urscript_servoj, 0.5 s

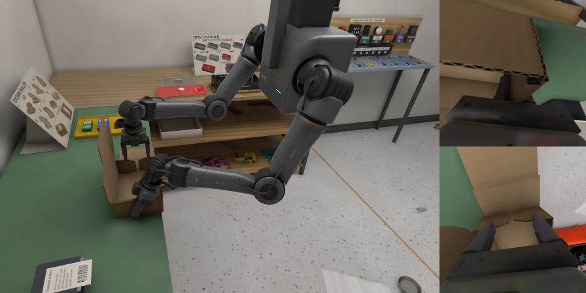R joints 33 -10 0 69 -35 -105 -50, 591 -119 905, 0 0 -100, -100 2 0, 79. L joints 21 9 -28 81 -10 -71 38, 611 129 844, 47 3 -88, 0 100 3, 15. Torso joints 486. Base. Camera 547 899 1632, -24 -79 -56, -96 26 5
servoj([0.5719, -0.1711, 0.0050, 1.2023, -0.6123, -1.8291, -0.8688]) # right
rq_move(40) # right
servoj([0.3688, 0.1576, -0.4932, 1.4144, -0.1822, -1.2467, 0.6664]) # left
rq_move(214) # left
set_torso([0.486])
set_base([0.000, 0.000, 0.0000])

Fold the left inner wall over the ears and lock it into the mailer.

servoj([0.5495, -0.1652, -0.0021, 1.2101, -0.6164, -1.8176, -0.8638]) # right
rq_move(37) # right
servoj([0.3646, 0.1757, -0.5348, 1.4114, -0.1560, -1.2379, 0.6764]) # left
rq_move(226) # left
set_torso([0.484])
set_base([0.000, 0.000, 0.0002])
